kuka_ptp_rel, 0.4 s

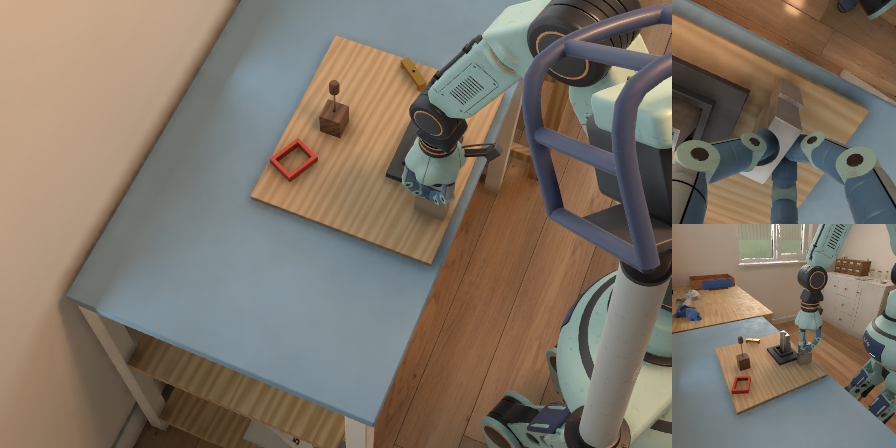R joints -9 24 126 -3 23 -98, 369 62 876, 0 0 -100, -34 94 0, 2, tips 0 -13 147, 5 4 146, -7 5 145. Torso joints 286. Base. Camera -162 729 2392, 35 -30 -89, -68 -74 -2

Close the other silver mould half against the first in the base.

PTP_REL {A1 -0.21, A2 -1.20, A3 -1.60, A4 0.07, A5 3.05, A6 4.24}
GRIP(8.3)
SET_thumb({thumb_x 0.0, thumb_y 4.0, thumb_z -2.7})
SET_index({index_x -4.4, index_y -2.4, index_z -3.7})
SET_middle({middle_x 4.6, middle_y -2.4, middle_z -3.9})
